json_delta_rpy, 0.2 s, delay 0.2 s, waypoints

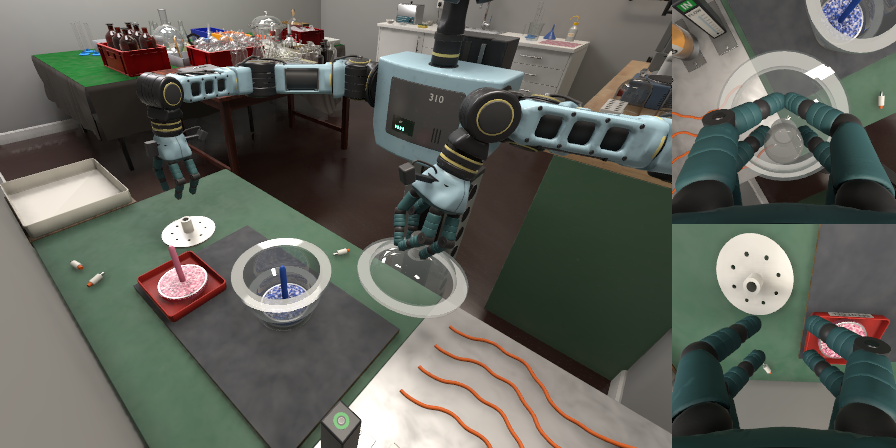R 593 -354 176, 9 1 -100, -9 100 0, 38, tips 19 -28 131, 19 27 131, -19 27 131, -19 -27 131. L 457 203 250, 34 -16 -93, -44 -90 0, 0, tips 19 6 129, 19 -6 128, -19 -20 131, -19 20 131. Base. Camera 855 391 602, -60 -53 -60, -68 73 3

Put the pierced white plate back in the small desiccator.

{"right": {"position": {"x": 2.9, "y": -47.7, "z": -27.3}, "rotation": {"roll": -0.1, "pitch": -1.4, "yaw": -0.1}, "thumb": {"thumb_x": 0.0, "thumb_y": 0.8, "thumb_z": -0.8}, "index": {"index_x": 0.0, "index_y": 0.1, "index_z": -0.1}, "middle": {"middle_x": 0.0, "middle_y": 0.1, "middle_z": -0.1}, "ring": {"ring_x": 0.0, "ring_y": -0.1, "ring_z": -0.1}}, "left": {"position": {"x": 0.0, "y": 0.2, "z": 1.9}, "rotation": {"roll": -0.2, "pitch": 0.5, "yaw": -0.3}, "thumb": {"thumb_x": 0.0, "thumb_y": 2.0, "thumb_z": 1.0}, "index": {"index_x": 0.0, "index_y": -2.0, "index_z": 1.0}, "middle": {"middle_x": 0.0, "middle_y": 4.0, "middle_z": -1.0}, "ring": {"ring_x": 0.0, "ring_y": -4.0, "ring_z": -1.0}}, "base": {"forward": -0.1, "left": 0.7, "turn_left": 0.0}}
